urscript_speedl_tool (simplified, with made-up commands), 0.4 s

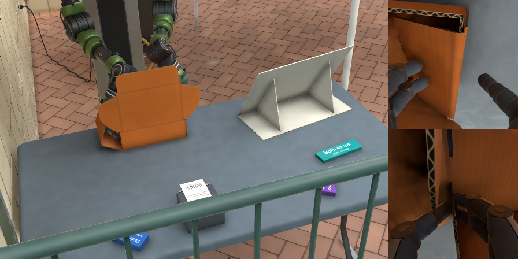R -340 1101 1585, 13 96 -24, 95 -5 30, 0, tips 0 -7 145, 12 6 146, -12 7 146. L -119 1060 1694, -3 95 -32, 96 12 24, 67, tips 0 41 146, 12 -47 146, -12 -40 147. Base. Camera 1876, -3 57 82, 100 5 0

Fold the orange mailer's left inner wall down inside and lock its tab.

right: speedl(in_tool([0.000, 0.000, 0.000, 0.00, 0.00, 0.00]), a=5)
right: rq_move(255)
right: set_thumb([0.000, 0.000, 0.000])
right: set_index([0.000, 0.000, 0.000])
right: set_middle([0.000, 0.000, 0.000])
left: speedl(in_tool([0.008, -0.011, 0.024, 0.00, 0.00, 0.00]), a=5)
left: rq_move(140)
left: set_thumb([0.000, -0.015, 0.000])
left: set_index([0.000, 0.000, 0.000])
left: set_middle([0.000, 0.006, 0.000])
set_base([0.000, 0.000, 0.000])
